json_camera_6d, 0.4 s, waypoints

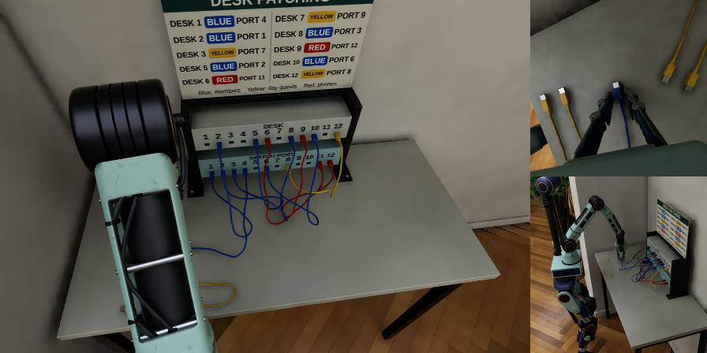R -306 185 871, -32 60 73, 1 -77 64, 27. Base. Camera 820, 2 -64 -77
{"arm": {"position": [-0.306, 0.185, 0.871], "rotation": [-0.946, -0.212, -0.245, 0.009, -0.772, 0.636], "gripper": 0.027}, "base": [0.000, 0.000, 0.000]}

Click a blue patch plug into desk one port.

{"arm": {"position": [-0.306, 0.190, 0.877], "rotation": [-0.946, -0.215, -0.244, 0.012, -0.772, 0.635], "gripper": 0.017}, "base": [0.000, 0.000, 0.000]}
